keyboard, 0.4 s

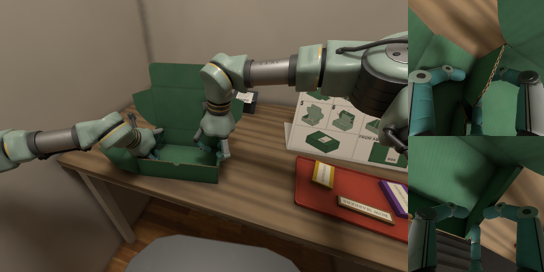R 37 373 388, 0 100 1, 99 0 -15, 29, tips 0 -23 133, 20 10 129, -19 10 129. L -179 431 474, 18 77 61, 61 -57 55, 34, tips 0 26 133, 25 -14 132, -18 -8 127. Base. Head 8 38. Camera 1250, 0 62 78, 100 0 0

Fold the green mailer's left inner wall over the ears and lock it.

R> z5 index 0 1 2 middle -2 2 4 L> z17 index -1 0 0 middle -5 -5 2
